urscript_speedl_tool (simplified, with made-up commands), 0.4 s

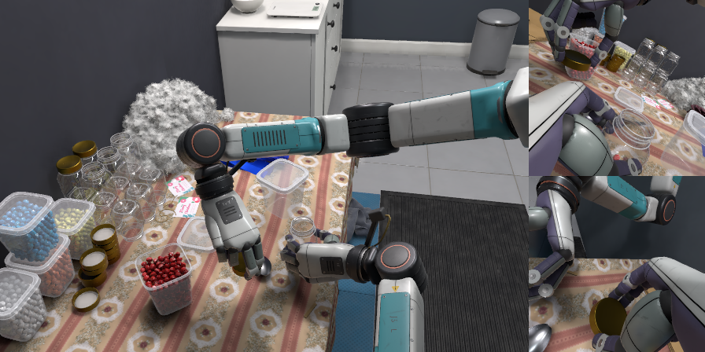R -66 624 553, -1 100 0, 48 1 -88, 43, tips 18 16 122, 24 74 123, 6 74 123, -8 29 64, -17 31 56. L 41 666 642, -25 43 87, 96 0 28, 43, tips 17 -15 123, 20 -73 123, 4 -74 123, -13 -73 119, -28 -68 108. Camera 730, -3 62 79, 100 5 0

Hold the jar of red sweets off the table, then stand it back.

right: speedl(in_tool([0.014, -0.001, -0.231, -0.01, 0.00, -0.59]), a=5)
right: rq_move(178)
right: set_thumb([0.000, 0.000, 0.000])
right: set_index([0.000, 0.000, 0.000])
right: set_middle([0.000, 0.000, 0.000])
right: set_ring([0.000, 0.000, 0.000])
right: set_little([0.000, 0.000, 0.000])
left: speedl(in_tool([0.086, -0.009, -0.046, -0.03, 0.00, 0.01]), a=5)
left: rq_move(178)
left: set_thumb([-0.003, 0.000, -0.002])
left: set_index([0.000, 0.000, 0.000])
left: set_middle([0.000, 0.000, 0.000])
left: set_ring([0.001, -0.002, 0.002])
left: set_little([0.000, 0.000, 0.000])
